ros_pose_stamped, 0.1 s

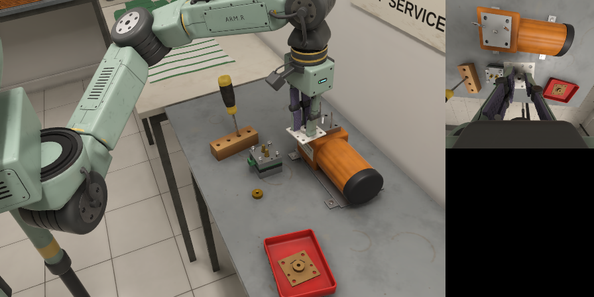R 703 13 167, -1 -1 -100, 11 -99 0, 20. Base. Camera 375 -552 665, 19 74 -64, 93 -34 -11
pose: {position: {x: 0.7028, y: 0.0129, z: 0.1667}, orientation: {x: 0.998, y: 0.056, z: -0.004, w: 0.002}}
gripper: {position: 0.0196}
base: {forward: 0.0000, left: 0.0000, turn_left: 0.000}

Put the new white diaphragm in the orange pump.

pose: {position: {x: 0.7197, y: 0.0255, z: 0.1827}, orientation: {x: 0.977, y: 0.212, z: 0.000, w: -0.002}}
gripper: {position: 0.0157}
base: {forward: 0.0001, left: 0.0000, turn_left: 0.000}
